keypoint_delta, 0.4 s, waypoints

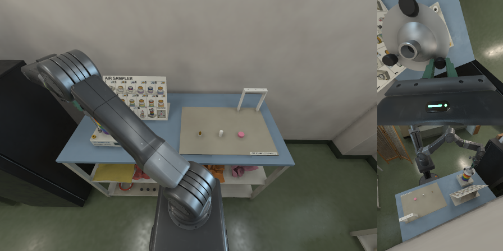R -548 534 589, 0 100 0, -39 0 -92, 27. Base. Head 1 49. Camera 1571, 0 76 65, 100 0 0

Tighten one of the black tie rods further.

R500500500506501512496501490 B500500500 E499500
